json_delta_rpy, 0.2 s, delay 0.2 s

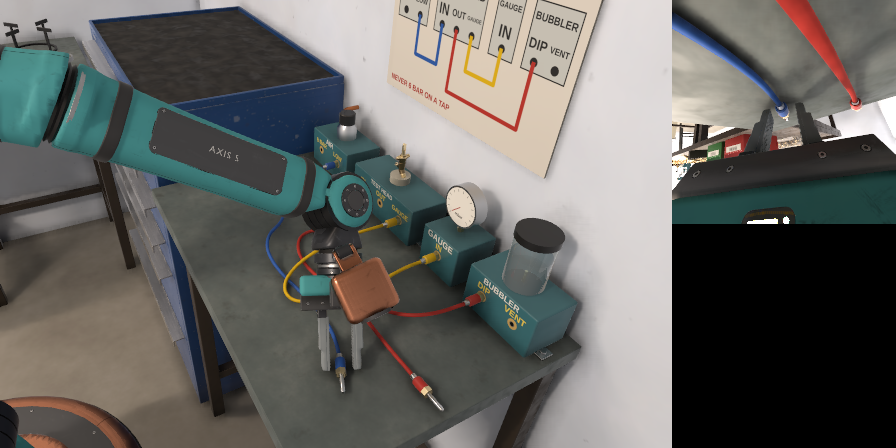R 545 -306 18, -36 -56 -75, 84 -54 0, 32. Camera 232 -662 606, 51 62 -59, 79 -61 4

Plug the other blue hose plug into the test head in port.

{"arm": {"position": {"x": 0.0, "y": -0.1, "z": -0.6}, "grip": 0.00}}
